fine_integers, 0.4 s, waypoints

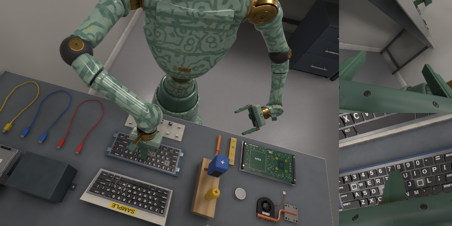R 552 -133 889, 35 -7 -93, -19 -98 0, 0. L 281 331 747, 46 -88 -9, -74 -44 51, 110. Base. Camera 786 -64 1658, -49 2 -87, -8 99 7
55159,-13278,88936,30421,-2955,5682,0,28112,33068,74724,17278,-4902,11237,11000,0,0,0

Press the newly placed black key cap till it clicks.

55145,-13365,87783,30418,-2948,5711,16,28109,33062,74728,17277,-4905,11240,11000,15,1,2
